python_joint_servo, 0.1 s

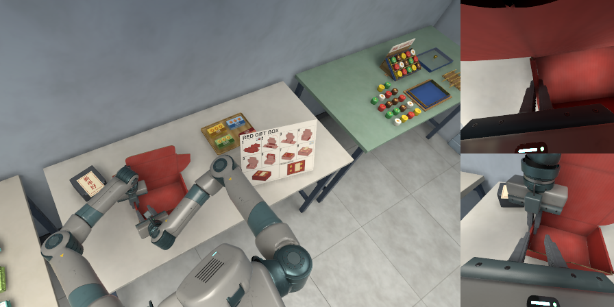R joints 77 3 -120 111 17 -89 118, 578 88 108, 78 12 -62, 16 -99 0, 40. L joints 62 22 -77 80 64 -86 55, 651 115 39, 0 0 -100, -1 -100 0, 8. Torso joints 786. Base. Camera -23 122 1438, 47 -32 -83, -40 -91 12
right.servo_j([1.351, 0.044, -2.096, 1.936, 0.294, -1.555, 2.068])
right.gripper.move(0.040)
left.servo_j([1.079, 0.392, -1.350, 1.391, 1.124, -1.507, 0.956])
left.gripper.move(0.008)
torso.move(0.786)
base.move(0.000, 0.000, 0.000)

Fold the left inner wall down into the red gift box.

right.servo_j([1.351, 0.044, -2.094, 1.929, 0.297, -1.548, 2.064])
left.servo_j([1.071, 0.391, -1.355, 1.382, 1.117, -1.500, 0.954])
left.gripper.move(0.000)
base.move(0.000, 0.000, -0.001)
